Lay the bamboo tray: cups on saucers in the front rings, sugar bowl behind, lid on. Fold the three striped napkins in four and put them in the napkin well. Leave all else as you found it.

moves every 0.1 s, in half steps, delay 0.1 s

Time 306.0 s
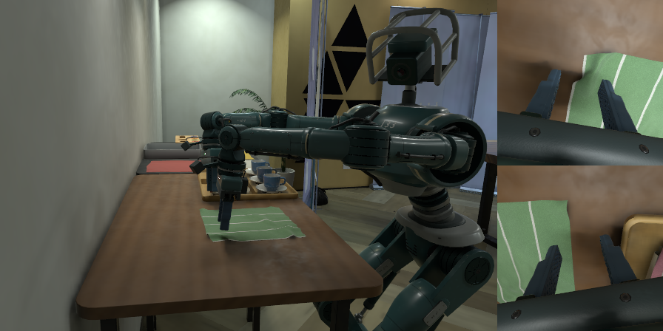C512 R477586534503597477464523591047e528536600 L489588469487599499481499598046e560531430

R514490504507530497500 L519492504502470497500
R516490505507530497500 L520490505502470497500
R519490504505530496500 L520488505502470497500
R519490504505532496500 L519488507501468498500
R519490504505534496500 L519488507501466498500
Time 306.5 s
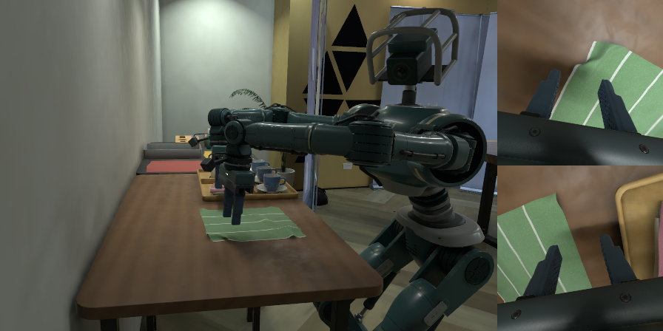C512 R481583535500598481492519598047e529533604 L494585470491600498455498589046e561529429

R520488505507534497500 L522488506502466497500
R519488507507536497500 L522488506502466497500
R520488505507536497500 L521488508504464498500
R520488505505536496500 L521488508504464498500
R519488504505534496500 L522488506502466497500
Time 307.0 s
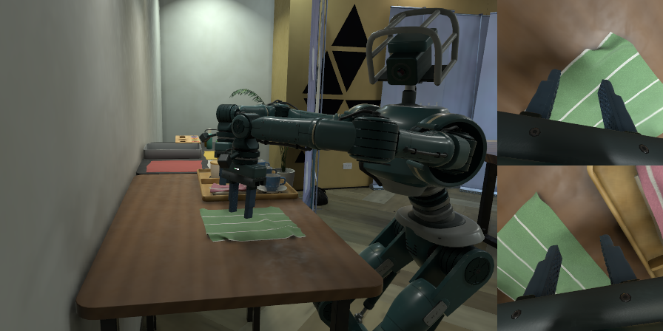C512 R486580537497599487524513596047e530530606 L500582472493600497428497570046e563527427

R520490505505534496500 L522488506502466497500
R520490505507534497500 L521488508502466497500
R519488504507534497500 L521488508502466497500e507484497
R519488504505532496500 L519488507502468497500
R519492504505528496500 L518490506502470497500
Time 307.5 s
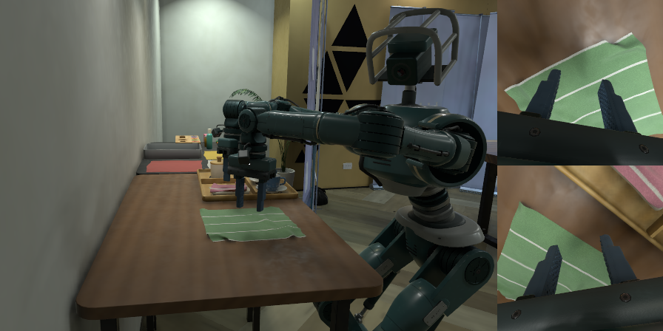C512 R491577538497600493554507584047e531527607 L506579474497600498410498543046e564525426

R517492503505528496500 L518490506501472498500
R517490503504526498500 L518490506501474498500
R515492502504524498500 L516490505503476499500
R512494503504522498500e503486499 L513492505501478498500
R511494502504520498500 L511494504501482498500
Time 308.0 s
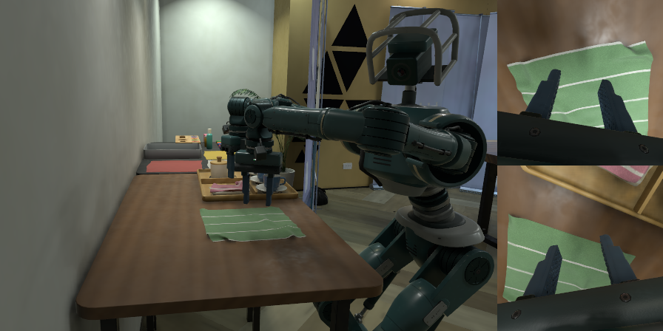C512 R496575539499600498573502568047e531524607 L510576475499600499402499520046e566523425

R510494503503516499500 L510496503501486498500
R508496502501512498500 L508496502501488498500
R506496501501510498500 L505496503501490498500
hold
L500498500500498500500
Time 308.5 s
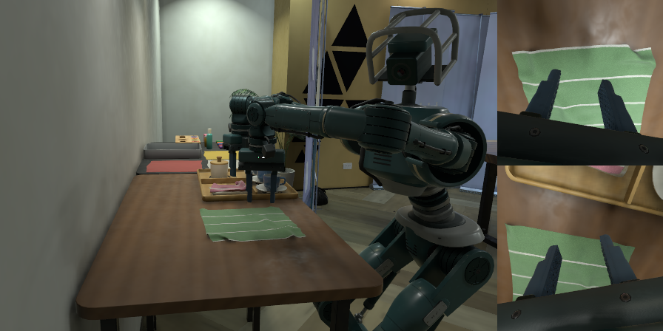C512 R498574540500600500581500558047e532522607 L512575476500600500400500508046e566522424

hold
L500500500
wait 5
R500508493500508500500 L498508499500496500500
R499518486500516500500 L497516498500490500500
R498526480500522500500 L495524497500486500500
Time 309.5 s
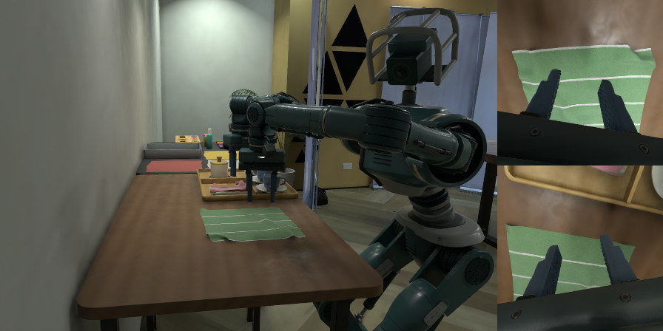C512 R498574539500600500582500557047e531522607 L512576476500600500400500506046e566522424

R499528478500528500500 L494526499500484500500
R498532476500532500500 L494530499500482500500
R498534476500530500500 L494532499502482501500
R500536477500528500500 L495532497502482501500
R500534477500526500500 L495532497500484500500
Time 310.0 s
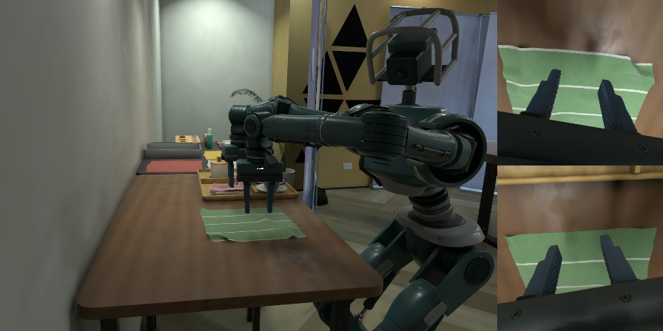C512 R498582533500600500594500534047e529525602 L511583476500600500400500491046e566525424

R499530483500520500500 L497528498499488502500
R500528488500514500500 L498526499499492502500
R500526493 L498524499
R501522494 L500522500
R500522496 L500522500
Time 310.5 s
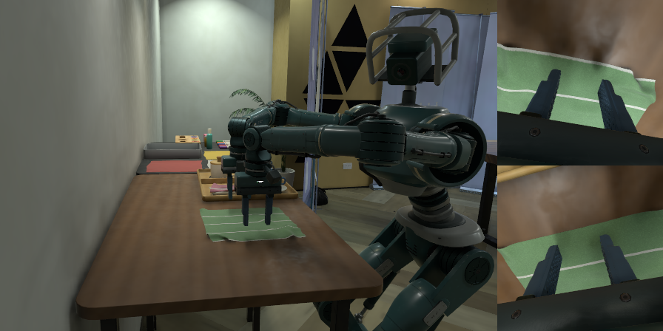C512 R498590529501600500598499518047e528529598 L510590475499600500402500481046e565529424

R502520497 L500520500
R501518498 L500520500
R501516498 L500516500
R501514498 L500512500
R500510500 L500510500
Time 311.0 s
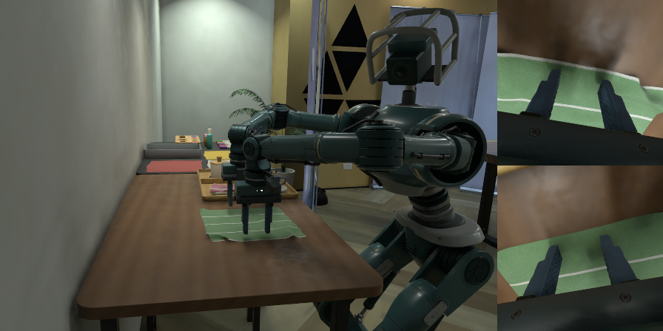C512 R498596528500600500598500519047e528531597 L510596475499600500402500482046e565531424

R500504500
hold
R500500500
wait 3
L498500499
hold
hold
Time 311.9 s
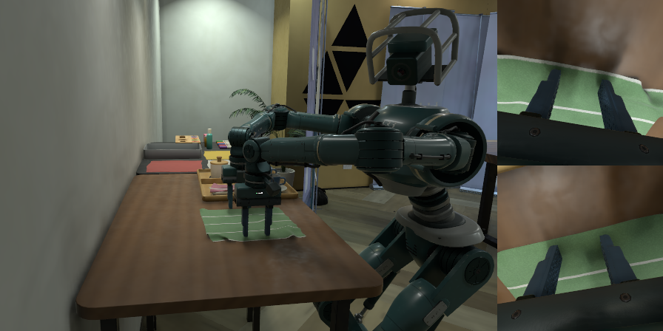C512 R498597528500600500598500519047e528532597 L510597475499600500402499481046e565532424

hold
R500504500 L502502501
R500506500 L501506503499500497500
R500508500502502501500 L501508503
R500506500 L502506504
L502504501
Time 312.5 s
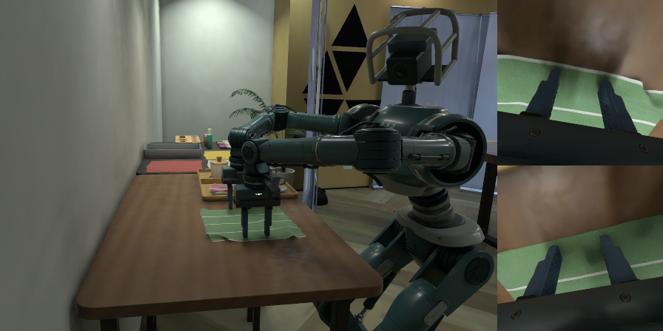C512 R498598528500600500598500518047e527532597 L510598475501600500402501481046e564532425

hold
L500500500
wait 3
R500502500 L500502500
R500506500 L500504500
R500508500 L500506500
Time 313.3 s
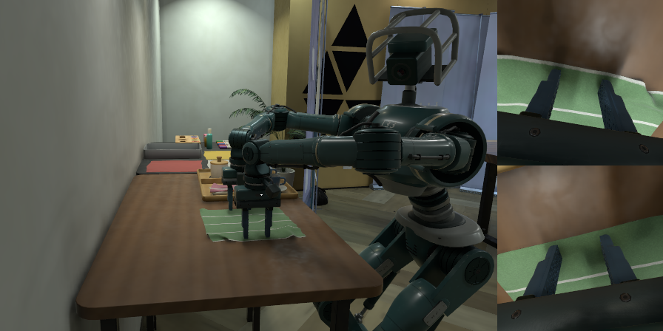C512 R498598528500600501598500518047e527533596 L510598476501600500402501481046e564532425

R500506500 L500506500
R500508500500500500497 L500508500
R500508500500500500490 L500510500
R500510500500500500494 L500508500500500500495
R500508500500500500503
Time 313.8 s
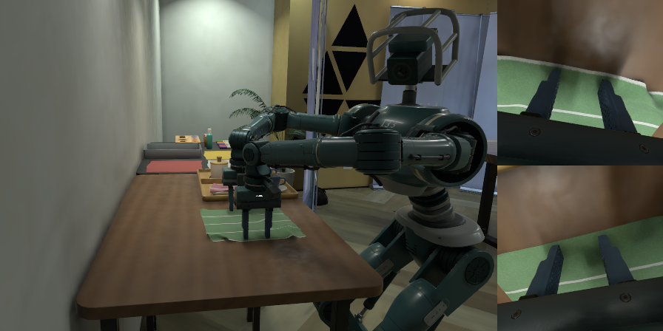C512 R498599528500600500598500518038e527533596 L510599476500600500402500481045e564533425

hold
hold
R499508502500500500495 L501508498501500498495
hold
hold
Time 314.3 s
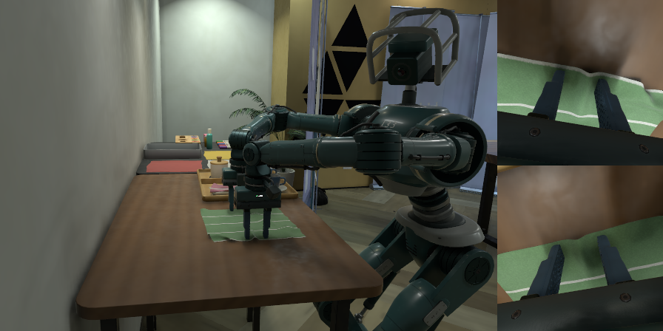C512 R498599528500600500598500518036e527533597 L510599476500600500402500481036e564533425

hold
R500508500500500500495 L501508498499500497495
hold
hold
hold
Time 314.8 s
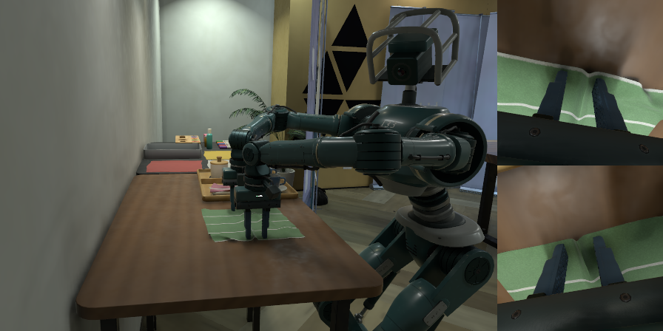C512 R498599528500600500598500518032e527533597 L510599476500600500402500481031e564533425

R500510500500500500495 L503508499500500500496
hold
R499508502 L500508500499500497500
hold
R499508502500500500495 L500508500501500498495
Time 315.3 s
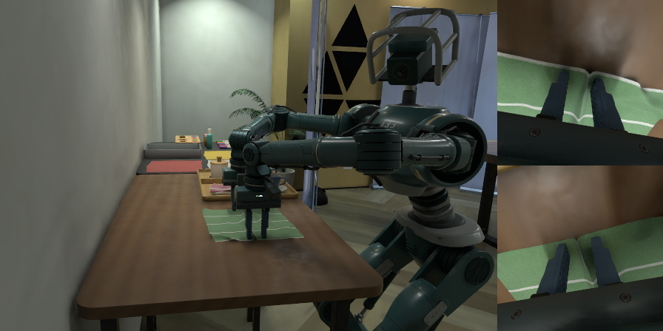C512 R498599528500600500598500518027e527533597 L510599476500600500402500481027e564533425

hold
L503508499
hold
R500508500502500501495 L503508499499500497495
hold
hold
